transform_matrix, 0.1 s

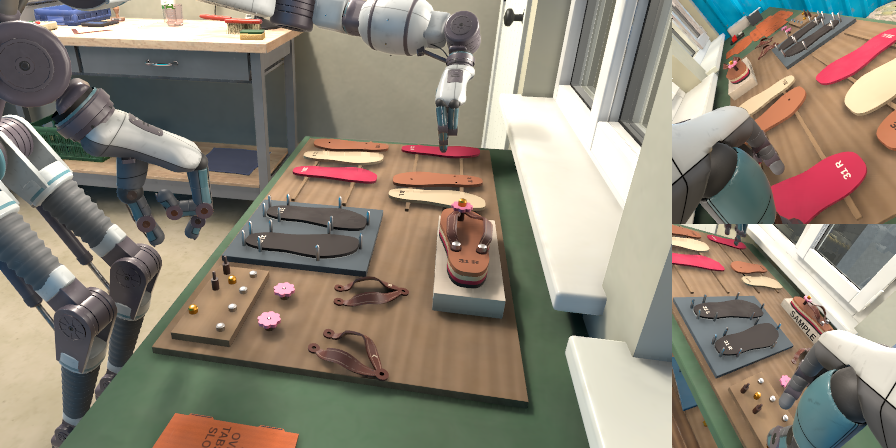R 533 -369 136, 0 0 -100, 85 53 0, 12, tips 22 35 153, 23 81 155, 8 55 93. L 849 331 53, 1 0 -100, -3 100 0, 37, tips 21 -19 153, 22 -98 155, 9 -54 93. Base. Camera 880 -910 464, -21 86 -47, 97 23 0
right matrix: -0.530 0.848 -0.005 0.533 0.848 0.531 0.001 -0.369 0.004 -0.003 -1.000 0.136; gripper: 0.012; thumb: 0.022 0.035 0.153; index: 0.023 0.081 0.155; middle: 0.008 0.055 0.093
left matrix: -0.999 -0.035 0.009 0.849 -0.035 0.999 -0.004 0.331 -0.008 -0.004 -1.000 0.053; gripper: 0.037; thumb: 0.021 -0.019 0.153; index: 0.022 -0.098 0.155; middle: 0.009 -0.054 0.093
base: 0.000 0.000 0.000

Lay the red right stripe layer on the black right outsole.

right matrix: -0.530 0.848 -0.005 0.533 0.848 0.530 0.002 -0.368 0.004 -0.004 -1.000 0.136; thumb: 0.022 0.035 0.154
left matrix: -0.999 -0.040 0.010 0.848 -0.040 0.999 -0.007 0.331 -0.010 -0.007 -1.000 0.051; gripper: 0.038; index: 0.021 -0.098 0.155; middle: 0.009 -0.055 0.093
